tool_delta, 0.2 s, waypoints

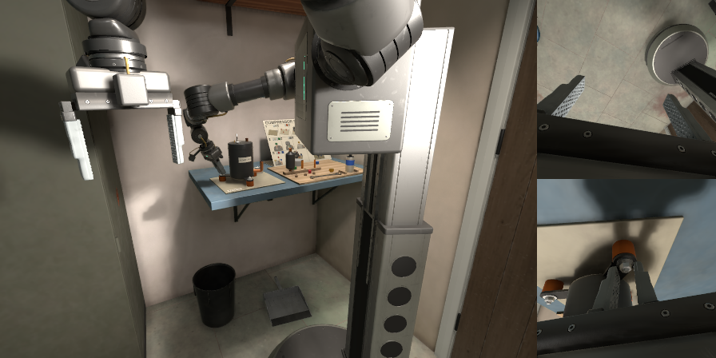R -235 300 1171, 35 89 28, -63 0 78, 22. L -191 74 351, 0 100 0, 74 0 68, 110. Base. Camera 356, -1 28 96, 100 3 0

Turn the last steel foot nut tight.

R500500500490499481500 L500501500 B500500500
